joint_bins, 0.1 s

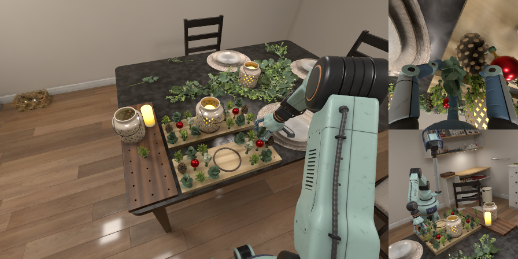R joints 36 43 89 32 34 -147, 490 -318 67, 27 7 -96, 6 99 8, 45, tips 0 -31 146, 25 15 145, -28 15 146. Torso joints 250. Base. Head -18 48. Camera 48 186 737, 64 -21 -74, -31 -95 0

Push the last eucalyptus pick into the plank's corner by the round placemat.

128 127 128 128 128 128 54 128 123 130 133 131 130 121 132 131 128 128 128 128 128 128
